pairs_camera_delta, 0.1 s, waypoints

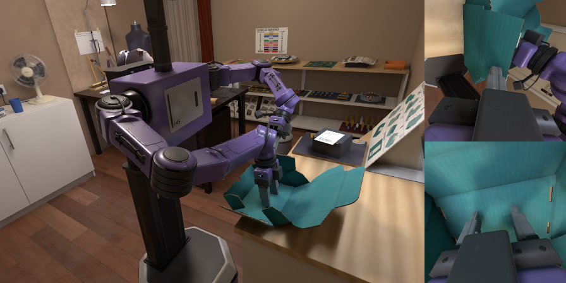R 194 184 857, 19 91 36, -55 40 -73, 59. L 208 40 916, -34 92 -20, -44 -34 -83, 0. Base. Camera 573, -7 -89 -44

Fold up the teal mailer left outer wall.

R: position x=-1 y=+5 z=+3 rotation rx=+0.3 ry=+0.0 rz=+0.0 | L: position x=-12 y=+11 z=-15 rotation rx=-0.4 ry=-0.4 rz=+0.1 grip=+1 | base forward=+0 left=+0 turn_left=+0.0
